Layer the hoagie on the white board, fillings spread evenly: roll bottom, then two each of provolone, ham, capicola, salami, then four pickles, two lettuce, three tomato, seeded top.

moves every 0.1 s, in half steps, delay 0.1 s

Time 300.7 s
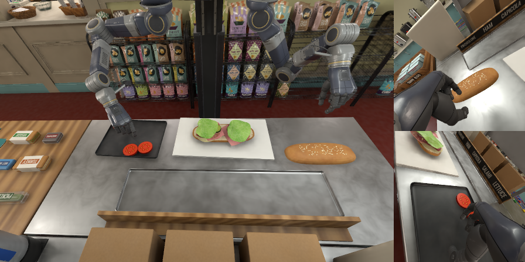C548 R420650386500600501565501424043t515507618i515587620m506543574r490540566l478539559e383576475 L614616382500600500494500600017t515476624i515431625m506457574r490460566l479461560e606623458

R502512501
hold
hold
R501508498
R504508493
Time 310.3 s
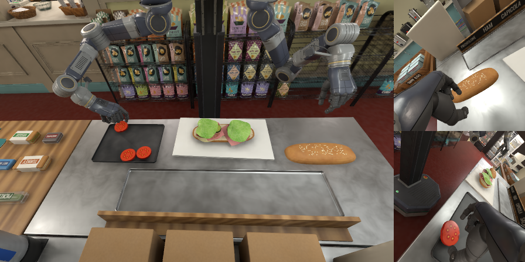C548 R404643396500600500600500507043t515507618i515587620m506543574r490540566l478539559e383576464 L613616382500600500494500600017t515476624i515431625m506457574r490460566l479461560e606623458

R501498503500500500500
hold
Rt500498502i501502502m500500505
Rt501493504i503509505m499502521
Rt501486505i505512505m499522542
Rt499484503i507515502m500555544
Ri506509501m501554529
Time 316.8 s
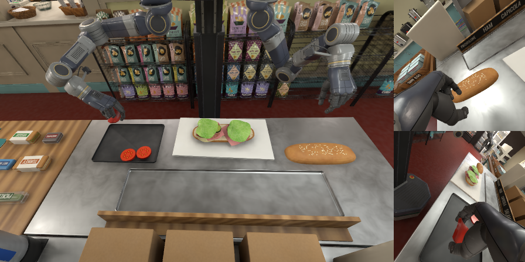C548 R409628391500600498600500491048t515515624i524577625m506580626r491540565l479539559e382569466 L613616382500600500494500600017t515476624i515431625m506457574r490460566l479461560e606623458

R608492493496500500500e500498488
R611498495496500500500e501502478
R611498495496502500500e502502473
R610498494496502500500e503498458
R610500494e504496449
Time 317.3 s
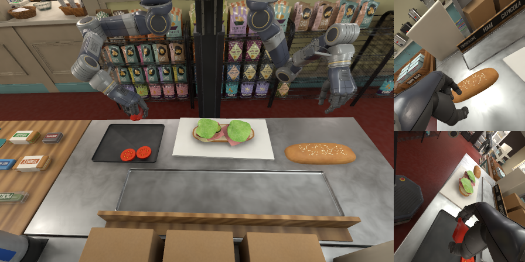C548 R435626389500600495599500490048t515515624i524577625m506580626r491540565l479539559e382569462 L614616382500600500494500600017t515476624i515431625m506457574r490460566l479461560e606623458

R610500494496502500500e508496442
R610498494e515494430
R610498494496500500500e521490420
R610498494496502500500e526486416
R610500494496502500500e537484408
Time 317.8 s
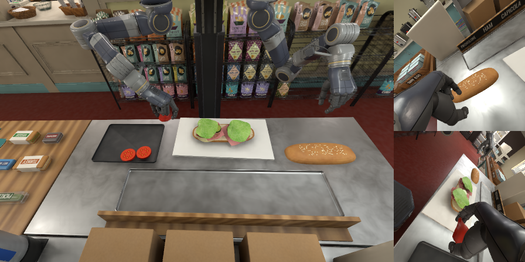C548 R469626387499600492599500489048t515515624i524577625m506580626r491540565l479539559e387566439 L614616382500600500494500600017t515476624i515431625m506457574r490460566l479461560e606623458

R610498494496502500500e545482406
R610498494496502500500e555478405
R610498494496502500500e566478406
R610498494496502500500e577484411
R609500496496502500500e587488417
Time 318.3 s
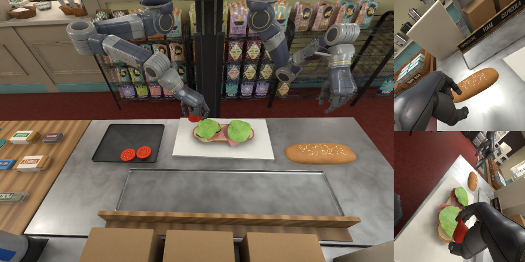C548 R496626385498599489599500488048t515515624i524577625m506580626r491540565l479539559e399561418 L614616382500600500494500600017t515476624i515431625m506457574r490460566l479461560e606623458

R608498493496502500500e594492425
R608498493496502500500e601496433
R607502495496502500500e599504444
R600512495494500499500e599512456
R587528497496500500500e591520467
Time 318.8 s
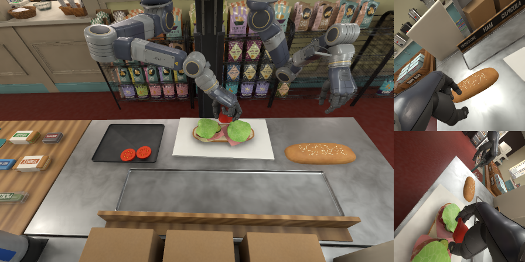C548 R529627382497599485599501486048t515515624i524577625m506580626r491540565l479539559e431559396 L614616382499600500494500600017t515476624i515431625m506457574r490460566l479461560e606623458

R557540498
R528546500498502499500
R509538501
R500522500
R499508502
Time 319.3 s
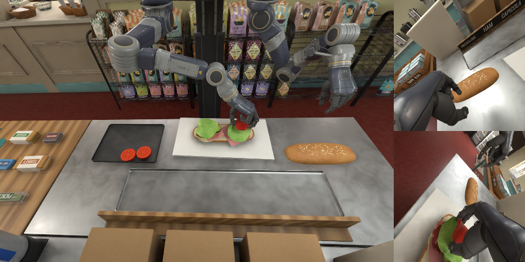C548 R541637381497599483599500486048t515515624i524577625m506580626r491540565l479539559e441566393 L614616382500600500494500600017t515476624i515431625m506457574r490460566l479461560e607623458

R498502503
hold
hold
hold
hold
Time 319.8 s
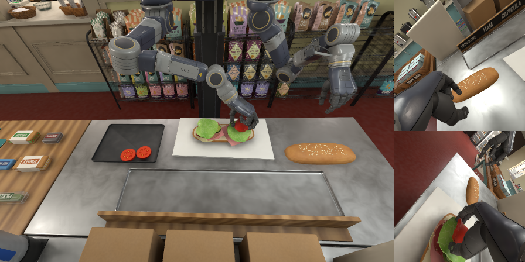C548 R541638381497599483599500486048t515515624i524577625m506580626r491540565l479539559e441566393 L614616382499600500494500600017t515476624i515431625m506457574r490460566l479461560e607623458

hold
R497498501
hold
hold
hold
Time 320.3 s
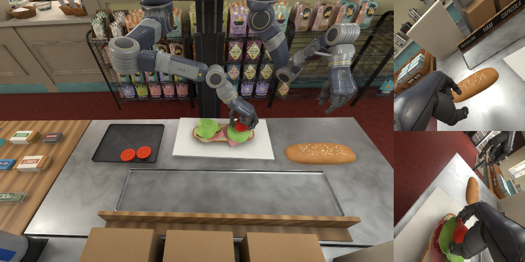C548 R540638381497599483599500486048t515515624i524577625m506580626r491540565l479539559e441566393 L614616382499600500494500600017t515476624i515431625m506457574r490460566l479461560e607623458

hold
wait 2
R498500503
R498502503t500499500i500502500m500500499r500500501
Rt500493500i500508500m500506499l500500501
R497502501t500488500i500513500m500510500
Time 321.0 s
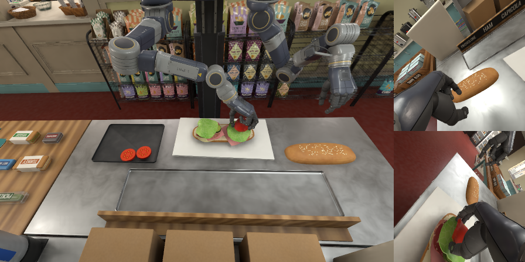C548 R540638381497599483599500486049t515515624i524577625m506580626r491540565l479539559e441567393 L614616382499600500494500600017t515476624i515431625m506457574r490460566l479461560e607623458

Rt500489500i500512500m500509500
hold
R499496502t500497500
R499492502
R498484503
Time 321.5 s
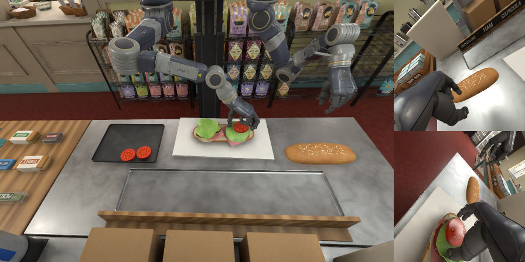C548 R540638381497599483599500486074t515502624i524591626m506591625r491540566l479539559e440566393 L614616382499600500494500600017t515476624i515431625m506457574r490460566l479461560e607623458

R498478503
R499468502e503478499
R497460501e498474499
R499452502e495472501
R499452502e495472501
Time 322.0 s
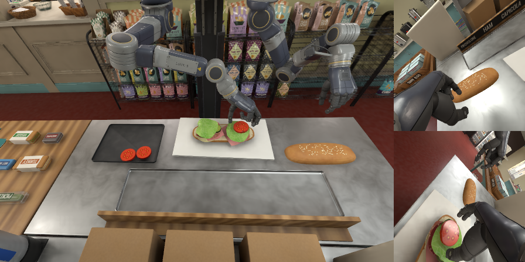C548 R540631381497599483599500486074t515502624i524591626m506591625r491540566l479539559e440562393 L614616382499600500494500600017t515476624i515431625m506457574r490460566l479461560e606623458

R498468503
hold
hold
hold
hold
hold
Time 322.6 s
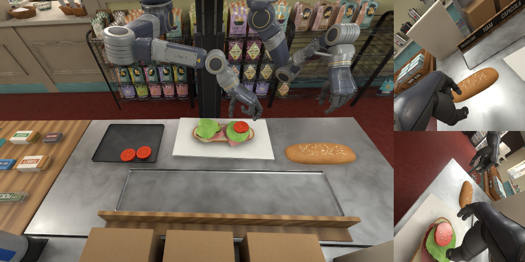C548 R540625381497599483599500486074t515502624i524591626m506591625r491540566l479539559e439558394 L614616382499600500494500600017t515476624i515431625m506457574r490460566l479461560e606623458

Rt500499500i499502500m500494499
Rt500494500i496507500m499474490
Rt500489499i494511499m499459473
Rt500488499i493510499m500462457
Rt500491499i495507499m501478465
hold
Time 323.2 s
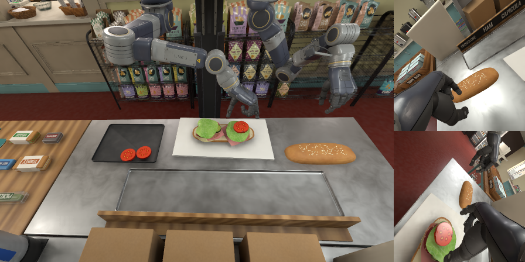C548 R540625381497599483599500486070t515490624i517604624m506547590r491540566l479539559e439558394 L614616382499600500494500600017t515476624i515431625m506457574r490460566l479461560e606623458

Rm500498493
Rm501500494
hold
R491498499t500512501i500494501m500500497
R471498495501504498500t500516501i500488501
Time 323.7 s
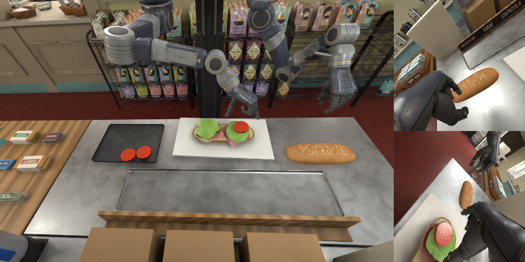C548 R540625381497599483599500486071t515488623i515604624m506544575r491540566l479539559e439558394 L614616382499600500494500600017t515476624i515431625m506457574r490460566l479461560e606623458

R448500491503508499500t500515498i500488501
R427502486503512499500t500510495i500493499e434498522
R411502483504514498500t500505494i500494492e426496531
R400502481504514498500t500506500i500496500m500500499e413498542
R393500477504514498500t500501498i500501500m501500500e410502552
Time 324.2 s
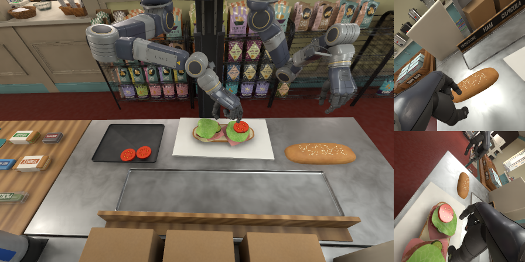C548 R522625377497599486597499476042t515508619i515587622m506543574r491540566l479539559e425558399 L614616382499600500494500600017t515476624i515431625m506457574r490460566l479461560e606623458

R390502478504514498500t498500499i499499497e416502558
R392502479505514499500i500498494m500500501
R393502477504516500500t500499499
R391502476503516499500t500499499e439510566
R390502478504514498500e444510569
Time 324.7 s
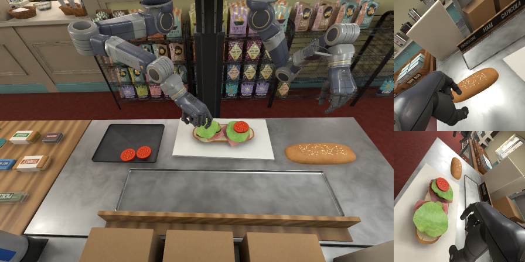C548 R490626370497599490592498461041t514508618i515586619m506543575r491540566l479539559e399560419 L614616382499600500494500600017t515476624i515431625m506457574r490460566l479461560e606623458

R390502478505514499500t500499500
R391502476504514500500t501500500
R393504477504514500500e469520558 Le502500497
R393502477504514498500e473514554
R395510478504514498500
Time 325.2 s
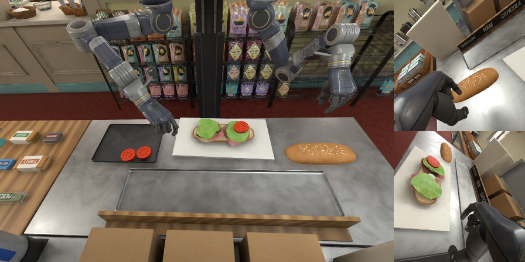C548 R463627364498600494587499450042t515508618i515586618m506543575r491540566l479539559e389564433 L614616382499600500494500600017t515476624i515431625m506457574r490460566l479461560e606623458

R399526479504514500500
R413544482504514500500
R440564488504514498500e499534513
R465570493503514499500
R483558497503512499500
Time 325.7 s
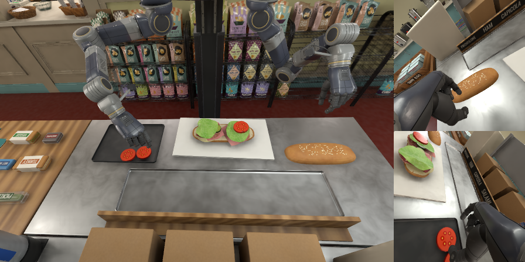C548 R440640359500600499578499438042t515508618i515586618m506543575r491540566l479539559e386574443 L613616382500600500494500600017t515476624i515431625m506457574r490460566l479461560e606623458

R496540500503508499500
R499518502
R501504503499502502500
R501498503
hold
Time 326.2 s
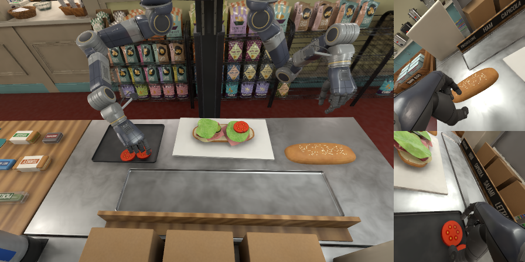C548 R439646359500600500576500435042t515508618i515586618m506543575r491540566l479539559e387577443 L614616382500600500494500600017t515476624i515431625m506457574r490460566l479461560e606623458

hold
hold
R502498501
hold
R502498501
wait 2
R499510502
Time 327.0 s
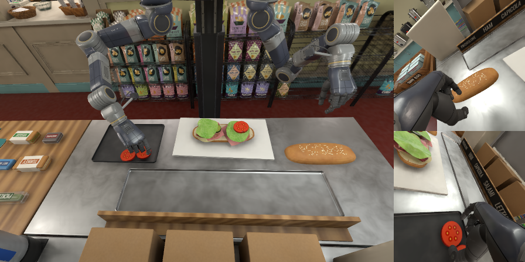C548 R440646359500600500576500435042t515508618i515586618m506543575r491540566l479539559e387577443 L614616382500600500494500600017t515476624i515431625m506457574r490460566l479461560e606623458

R499522502502500501500
R502530501
R502530501
R500522500
R501512503e503502495
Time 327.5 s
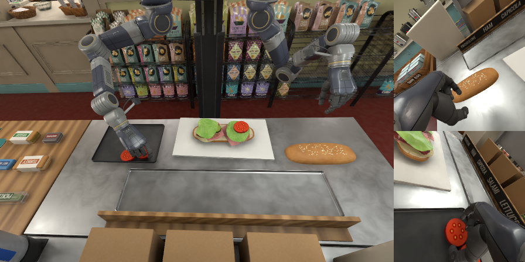C548 R439652359500600500576501435042t515508618i515586618m506543575r491540566l479539559e388581442 L614616382500600500494500600017t515476624i515431625m506457574r490460566l479461560e606623458

R501510503
hold
hold
hold
R501510503502500501500i499500501
hold
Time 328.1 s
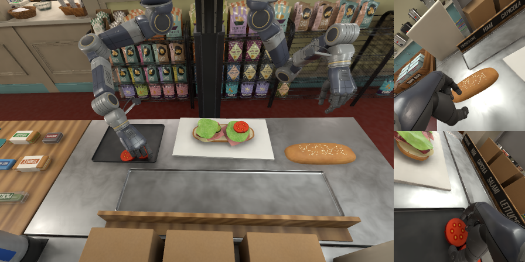C548 R440652359499600500576501435042t515508618i515586618m506543575r491540566l479539559e388580441 L614616382499600500494500600017t515476624i515431625m506457574r490460566l479461560e606623458

hold
R498510503502500501500
Ri500502501
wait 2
R498510503500500500500
Ri500503502
